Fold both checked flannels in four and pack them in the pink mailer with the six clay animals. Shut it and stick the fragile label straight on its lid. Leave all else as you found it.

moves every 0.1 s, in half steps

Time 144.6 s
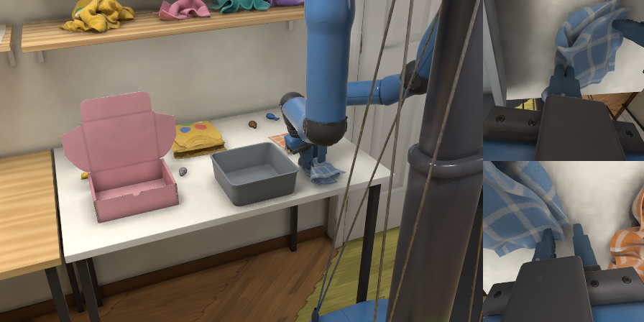C528 R565696614500600500449500586025e624609568 L553688586526596509590473535002e549614503

hold
R500500500500500500496
hold
hold
hold
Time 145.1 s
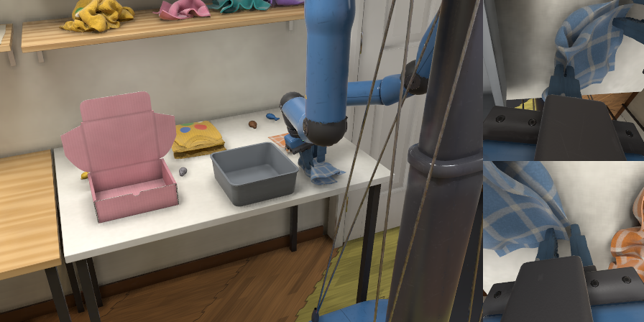C528 R565697613500600500449500586021e624609568 L553688586526596509590473535002e549614503

R501500498502500501496
hold
R504500498500500500496
hold
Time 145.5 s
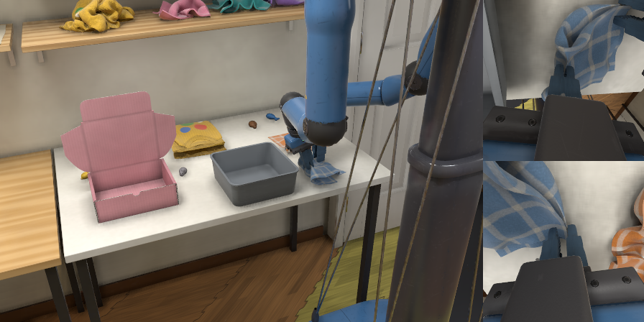C528 R565697613500600500449500586013e625609568 L553688586526596509590473535002e549614503

R502500497500500500496
R502500497
R502500497500500500497
R502500497
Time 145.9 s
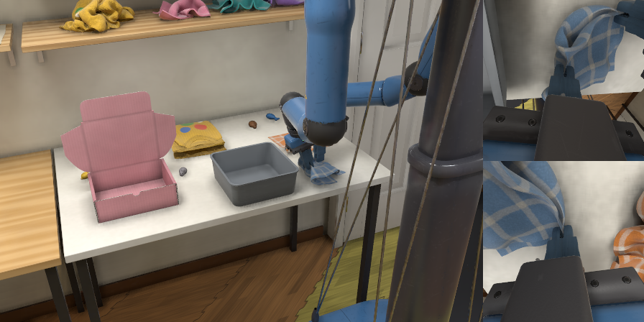C528 R566697613500600500449500586003e625609567 L553688586526596509590473535002e549614503

R500500496
R500500496
R502500497
hold
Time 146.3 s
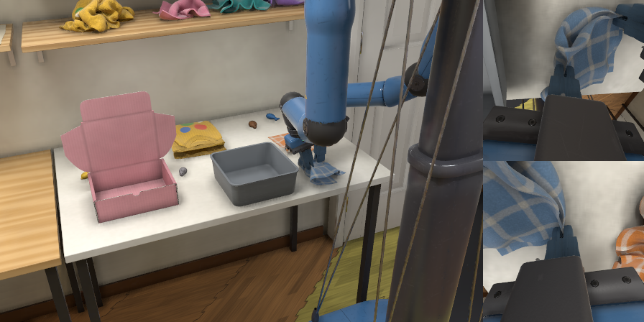C528 R566697612500600500449500586003e626610567 L553688586526596509590473535002e549614503

hold
hold
R498492499 L500492500
R499484497 L498482499501500503500
R499476497 L497474498
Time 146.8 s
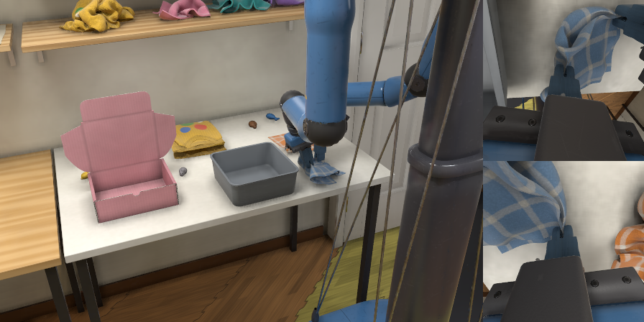C528 R566695612500600500449499586003e627610566 L553686586525596509590473535002e549614502

R499470497498502499500 L497470498498500503500
R499468497 L498466499498500503500
R498468499500502500500 L497466501500500504500
R498468499500502500500 L496468500499500506500
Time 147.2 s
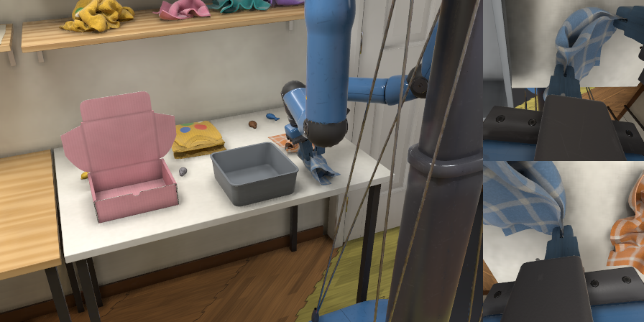C528 R565688611500600500450500587003e628611565 L552679586522597509591476535002e549613501

R498468499500502500500 L497466498
R498468496500504500500 L495464497498502503500
R498466496 L492462498497500505500
R498462496500504500500 L493460500498500508500
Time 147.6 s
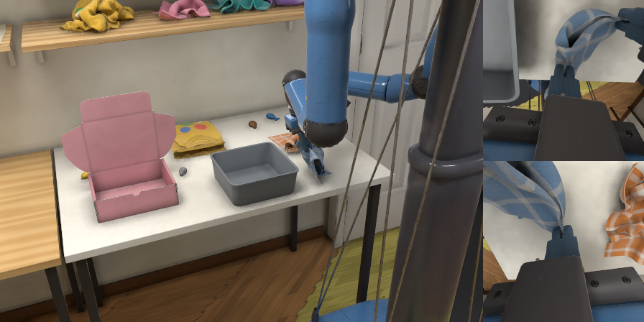C528 R565681611500600500452500588003e629611564 L551671585518598507592480535002e549613501

R497462498500504500500 L495462501499500506500
R497468498498504499500 L496470500497500505500
R499474497498504499500 L497480501497500505500
R501486498500504500500 L502492504
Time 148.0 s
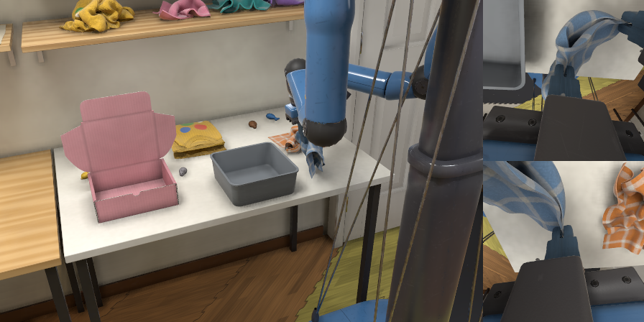C528 R564673610500600499455500589003e629611564 L550664585514599506592485535002e548614503

R503498502500504500500 L509504505
R512508507500504500500 L516516509
R518516513500504500500 L522522513
R524522514500504500500 L526526515
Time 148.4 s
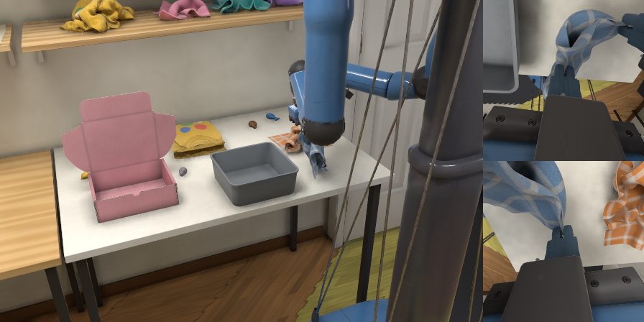C528 R567675611500600500457500591003e630611563 L553667587513599505592486535002e548614504

R528522516500504500500 L527528518
R529522517 L525526517
R528522516500502500500 L524524514
R526520515501504498500 L523524511
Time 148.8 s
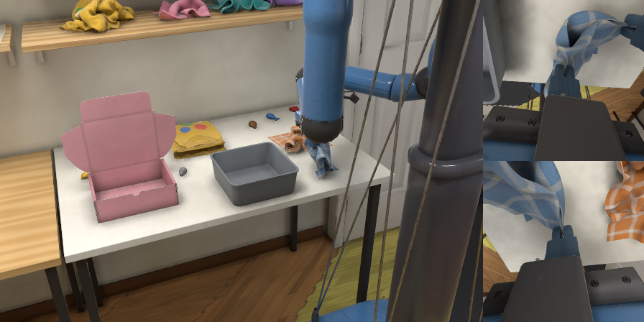C528 R573680615500600499460501591003e633612563 L559673591513599505592486535002e547614508

R522518513 L522522513
R522518513 L521522512
R522518513 L521522512
R522516513500502500500 L521522512
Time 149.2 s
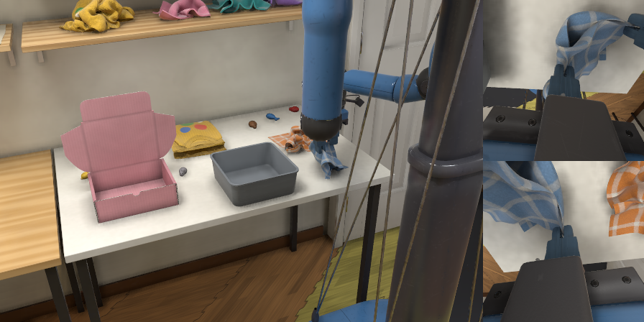C528 R578684618500600500461500592003e634612563 L564678594513599505592486535002e548614511

R521518512 L521522512
R522518513 L522522510
R522516513502502501500 L521522512
R523518511 L519522511
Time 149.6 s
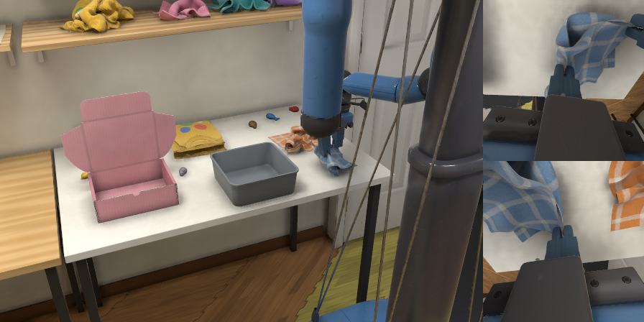C528 R583688621500600500462500593003e636612564 L568684596513599505592486535002e548614515

R522518510 L522522510
R521518512 L522522510
R522518513500502500500 L519520511
R522516510 L517520510
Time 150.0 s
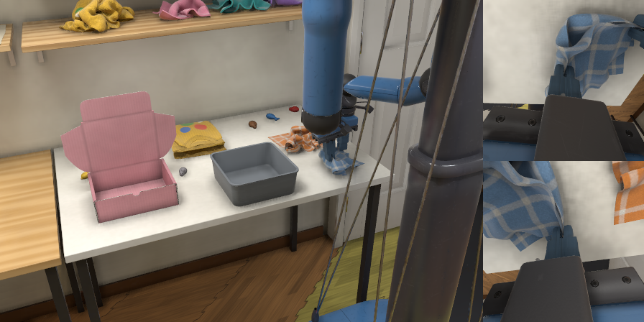C528 R588692624500600500463500593003e637612564 L573689599513599505592486535002e549614519

R518512508 L517518510
R515510506 L514514508
R510508506 L510510503
R505504503 L505506503
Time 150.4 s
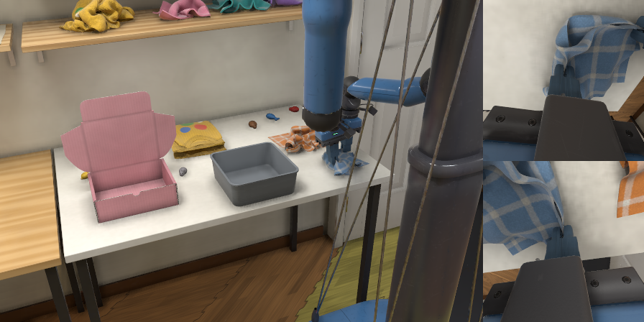C528 R591695625500600500463500593003e637612565 L576692600513599505592486535002e550613522

hold
R500500500
hold
R500500500500502500500
R500502500
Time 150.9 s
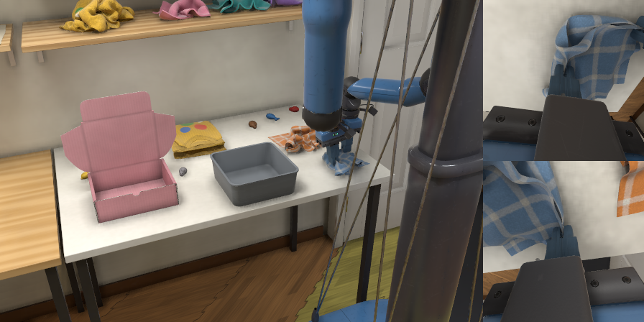C528 R591695626500600500464500593003e637612565 L576692601513599506592486535002e550613522

R500506500500502500504
hold
R500500500500500500506
hold
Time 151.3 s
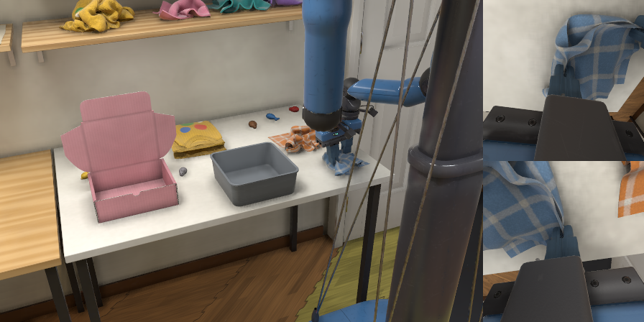C528 R591696626500600500464500593003e637612565 L576692601513599505592486535002e550613522

hold
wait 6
R503500499
R504500500
R503500502
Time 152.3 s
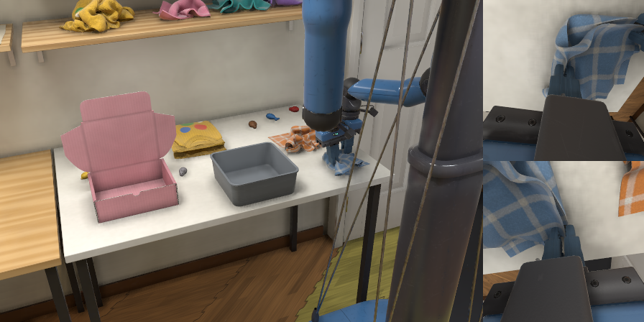C528 R592696626500600500464500593009e637612565 L576692601513599505592486535002e550613522

R505500503
R508500502
R506500501
R504500500
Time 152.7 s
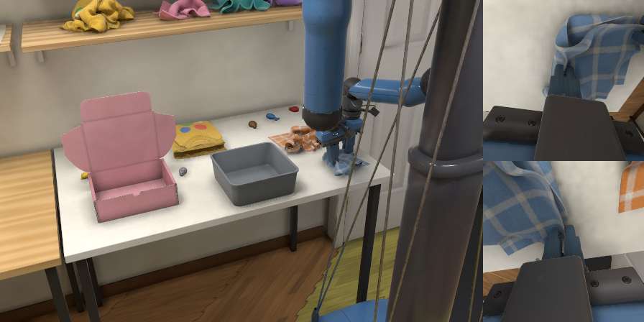C528 R593696626500600500464500593009e638612565 L576692601513599505592486535002e550613522

hold
hold
hold
R495498497
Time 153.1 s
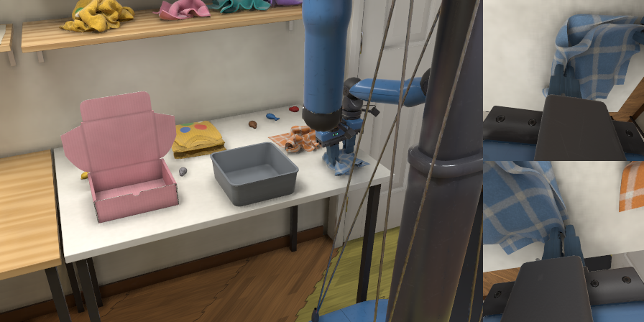C528 R593696626500600500464500593009e638612565 L576692601513599505592486535002e550613522

R490498494
R489498496
R490500497
R493500496
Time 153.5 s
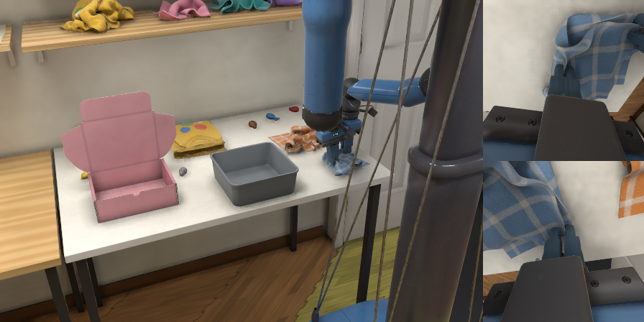C528 R591696625500600500464500593009e637612565 L576692601513599505592486535002e550613522

hold
R498498499
R500498500500500500495
hold
R500500500
hold
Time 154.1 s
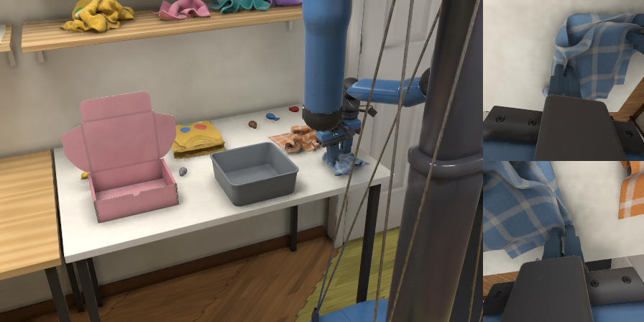C528 R591696625500600500464500593005e637612565 L576692601513599505592486535002e550613522

hold
hold
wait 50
R498490496 L499488497
R496478495 L496476495
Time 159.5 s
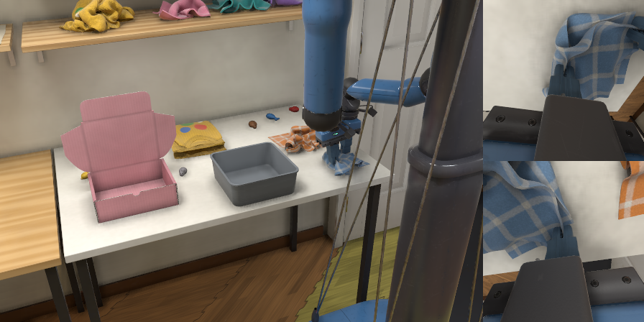C528 R590695625500600500464500593003e637612564 L576691601513599505592486535002e550613522

R492468493 L492468493
R492462490 L490462489
R488462488 L488460488499500502500
R485464489 L487460490
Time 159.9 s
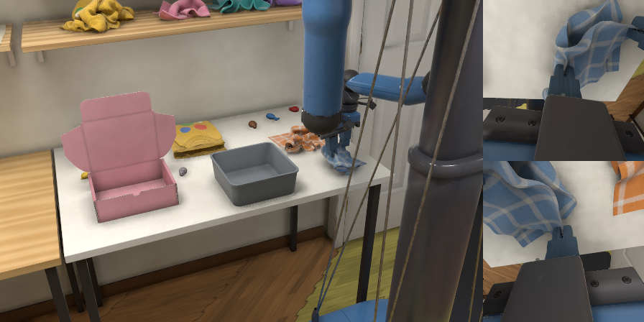C528 R588687623500600500464500593003e638613562 L574683599513599506592486535002e549614518

R484464491 L485464489
R483468490 L484466488
R482470487 L481468489
R482472487 L479470488
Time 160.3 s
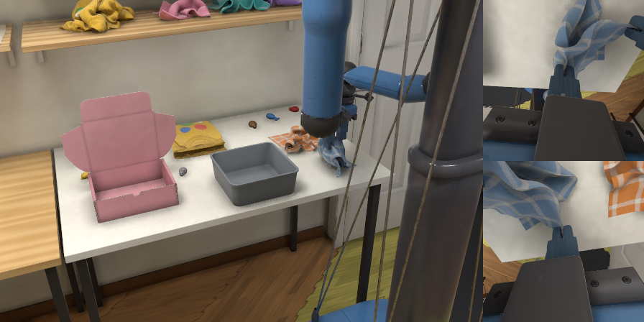C528 R585680621500600500464500593003e638613561 L570675596513599505593486535002e548614514

R480474486 L480472486
R476474486 L479474485
R473474487 L474474485
R472476484 L472476484
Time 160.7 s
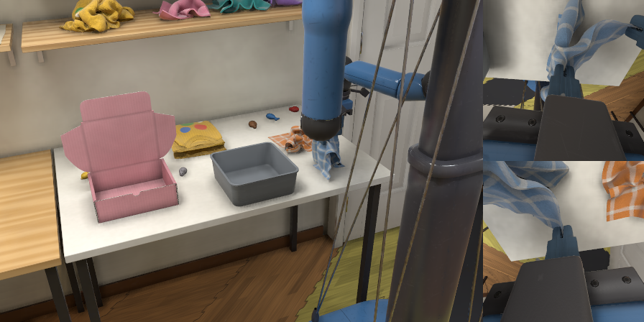C528 R580674617500600500464500593003e637613561 L565669593513599505592486535002e547614510

R472478484 L470476485
R468478484 L468478484
R466480483 L467480481
R466482483 L464480482
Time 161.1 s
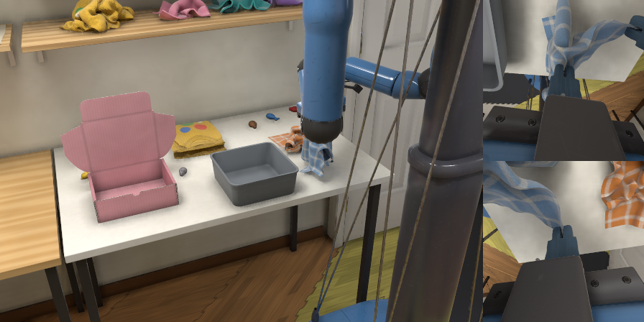C528 R573669614500600500464500593003e634612562 L558664589513599505593486535002e547614506

R468484484 L466484483
R470486485 L470486485
R476490486 L475490488
R483494490 L480494491
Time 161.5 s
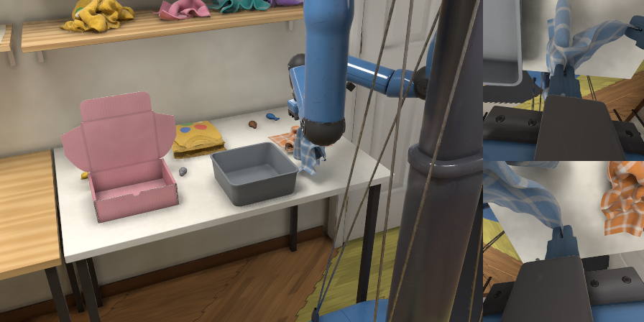C528 R566666610500600500464500593003e630611563 L551661586513599505593486535002e548614503

R490496497 L490496494
hold
R500500500
hold
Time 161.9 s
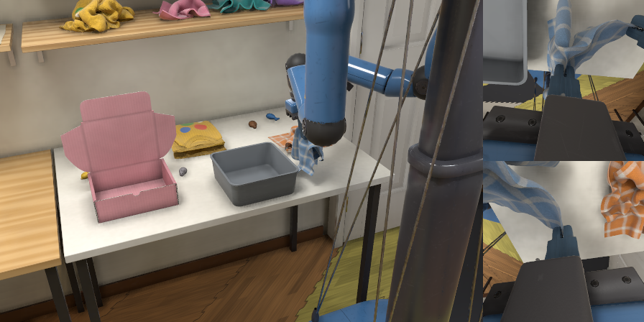C528 R565666610500600500464500593003e630611563 L550661585513599505593486535002e548614503

hold
hold
hold
hold
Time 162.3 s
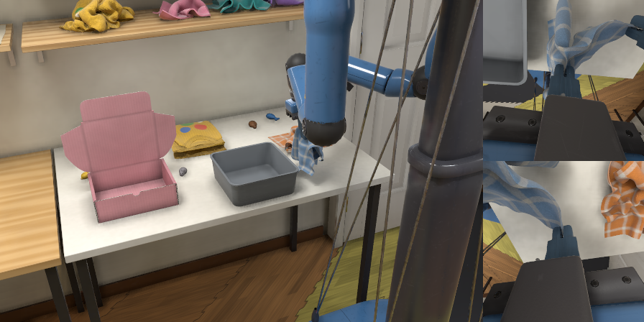C528 R565666610500600500464500593003e630611563 L550661585513599505593486535002e548614503

hold
hold
hold
R507508504 L509510505
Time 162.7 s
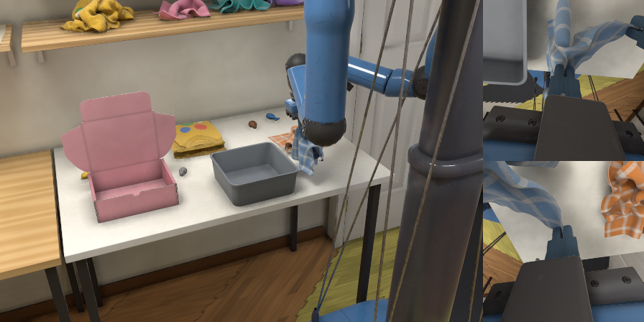C528 R565666610500600500464500593003e630611563 L550661585513599505593486535002e548614503

R516520509 L517520510
R525532517 L525530517
R530538520 L530536520
R532540521 L534540522
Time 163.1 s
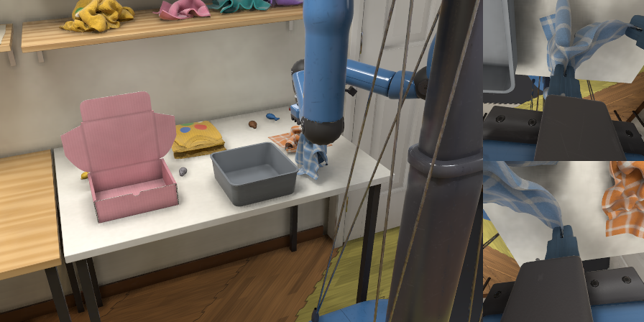C528 R570673613500600500464500593003e632612563 L555667588512599505593487535002e548614506

R532538521503498499500 L536540521
R535538520 L535538520
R535538520 L535538520
R535536520 L535540520
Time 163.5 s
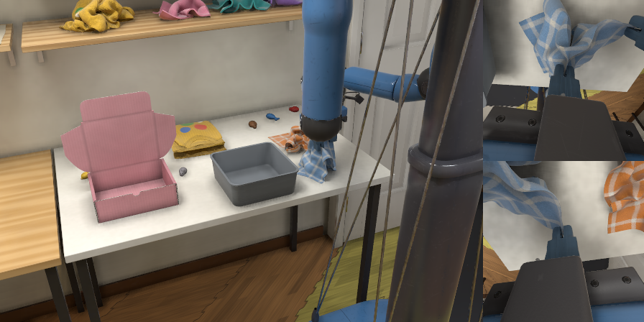C528 R577681618500600501464500593003e635612563 L563676593512599505593487535002e548614511

R535536520 L535540520
R536536521 L535538520
R536536521 L535538520
R534532517 L532536516
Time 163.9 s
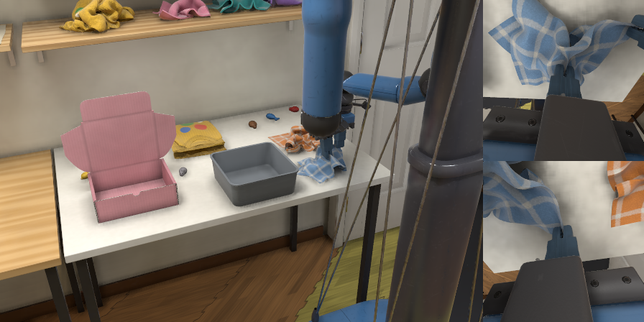C528 R585690622500600500464500593003e636612564 L570686598512599505593487535002e549614517

R530528515 L529530514
R525522512 L523524511
R517514510 L517518507
R509508505 L509508505
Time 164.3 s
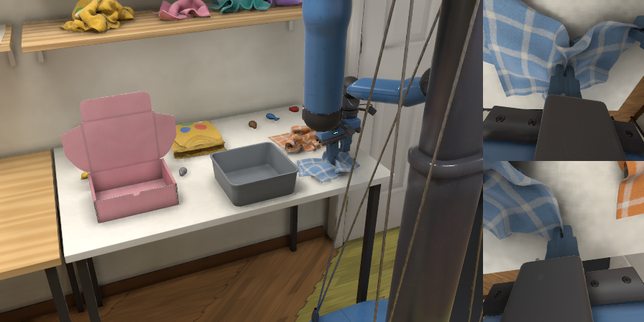C528 R591695625500600501464500593003e637612564 L576691600512599505593487535002e550613522

R503502502
L500500500498500499500
hold
hold
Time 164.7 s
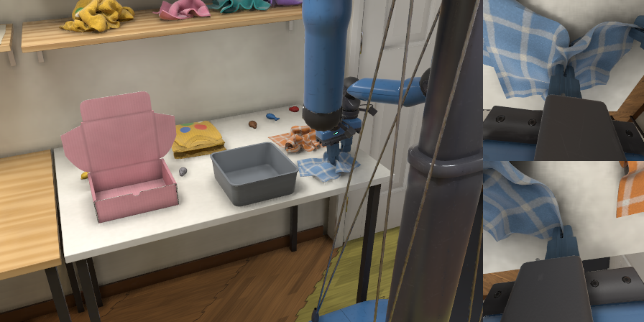C528 R591695626500600501464499593003e637612564 L576692601513599505592486535002e550613523

L499500497500500500510
L499498497500500500515
hold
L498496499502500501522
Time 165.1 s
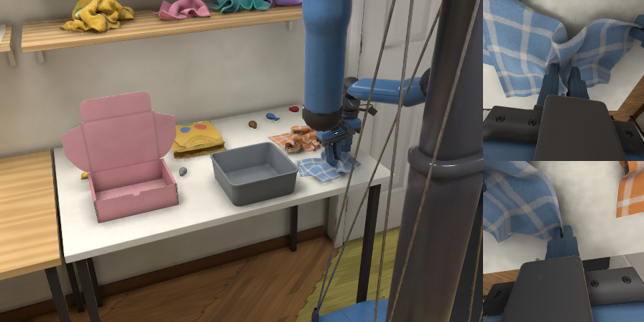C528 R591695626500600501464499593003e637612564 L576691600513599505592486535024e550613522

L497488501502508501500
L495476501501518503504
L489458503502526504500
L484448504501532505503
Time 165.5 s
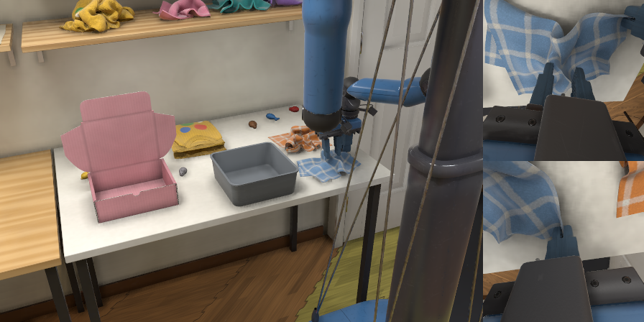C528 R591695626500600501464499593003e637612564 L574684601511599505597488521032e550613521

L482462503501534505500
L482482503501536505500
L481494505501538503500
L481498505501538503503
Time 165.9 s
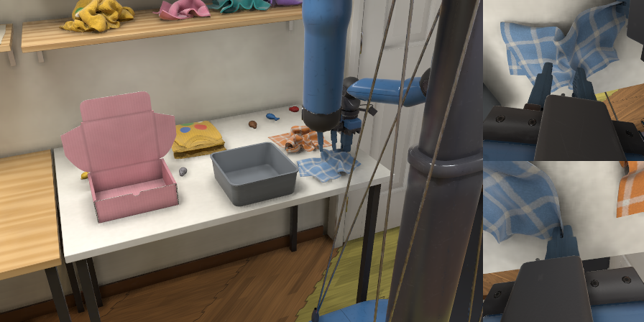C528 R591695626500600501464499593003e637612564 L570681602509600503599491492035e550613522

L482500503500538504500
L481500505501536505500
L479500504502536504500
L480500502501538503503
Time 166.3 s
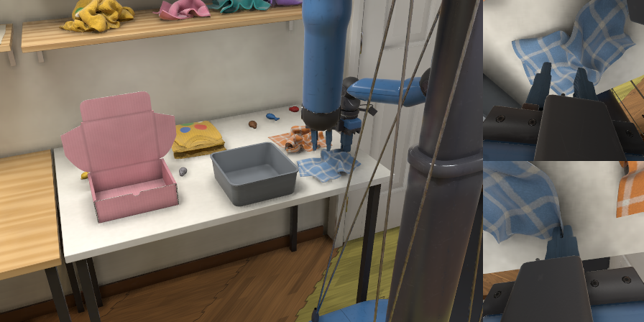C528 R591695626500600501464499593003e637612564 L565681603507600501593494464038e549613523

L481500505501538503500
L479500504501538503500
L477500503501538503500
L478500506501538503503
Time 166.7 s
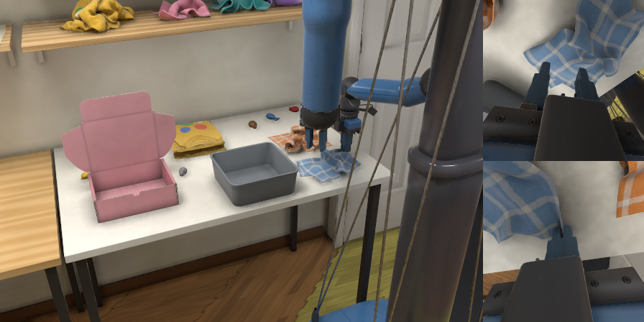C528 R591695626500600501464499593003e637612564 L561681604505600500579496438041e549613524

L478500506501538505500
L476500505501538505500
L476500505501538503500
L476500505501536503503
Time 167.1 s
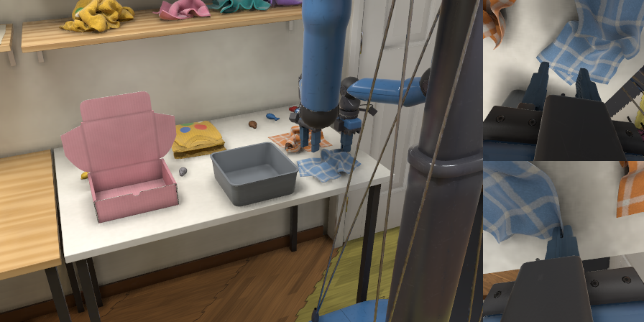C528 R591695626500600501464499593003e637612564 L555681605502600500557498418044e549613526

L476500505501534503500
L479500504501530503500
L485500503501524503500
L487500502501518503500
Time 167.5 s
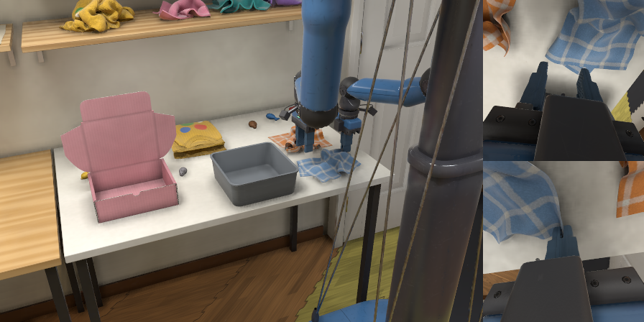C528 R591695626500600501464499593003e637612564 L551681606500600500539500408043e548613526

L493500500502510501500
hold
hold
hold
L502520501500502500500
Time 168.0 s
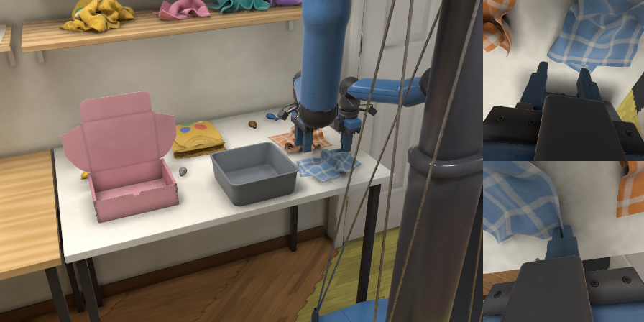C528 R591695626500600501464499593003e637612564 L551681606500600500536500407043e548613526

L503540499500506500500
L503546499500506500500
L502546501500506500500
L503546502500506500500
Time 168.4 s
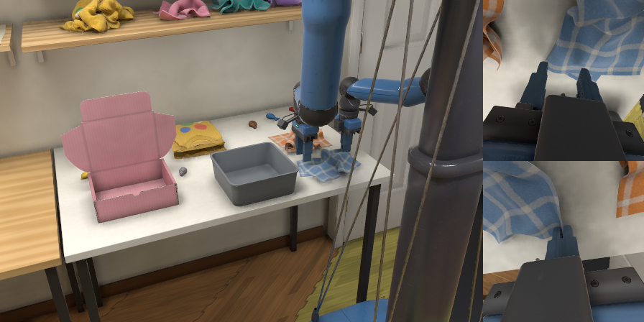C528 R591695626500600501464499593003e637612564 L551691606500600500532500405043e548612528

L504542500500506500500
L501524498
L500506500
hold
hold
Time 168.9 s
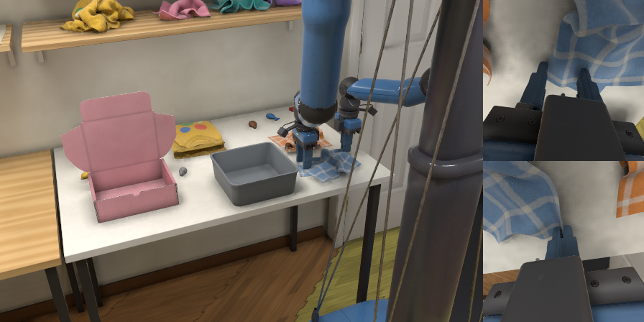C528 R591695626500600501464499593003e637612564 L552697606500600500529500404043e548612530

hold
L500500500
L500504500
hold
L500502500
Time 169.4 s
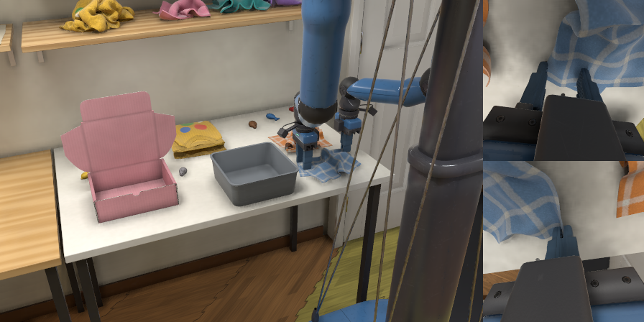C528 R591695626500600501464499593003e637612564 L552697606500600500529500404043e548612531

hold
L500504500
L500504500500500500497
L499504502
L498504503500500500493
L497504505
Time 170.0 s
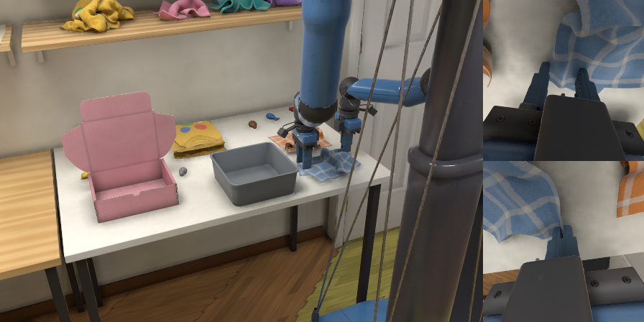C528 R591695625500600501464499593003e637612564 L551697606500600500529500404037e548612531

L498504503500500500496
L498506503
L498506503500500500496
L498506503
